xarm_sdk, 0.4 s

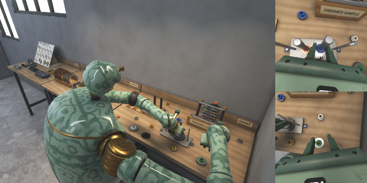R 570 -253 958, 39 32 -87, 64 -77 1, 41. L 550 -49 910, 62 14 -77, 21 -98 0, 31. Base. Camera -52 -618 1648, 42 76 -49, 87 -49 -2
right.set_servo_cartesian([570.2, -253.3, 958.0, 179.4, -30.1, 40.4])
right.set_gripper_position(319)
left.set_servo_cartesian([550.0, -48.7, 909.9, -179.8, -39.6, 12.1])
left.set_gripper_position(240)
base.move(0.0, 0.0, 0.0)

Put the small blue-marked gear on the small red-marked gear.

right.set_servo_cartesian([570.2, -253.2, 958.0, 179.4, -30.1, 40.4])
left.set_servo_cartesian([550.4, -48.9, 930.3, -179.8, -39.6, 12.1])
base.move(-0.1, -0.1, 0.0)
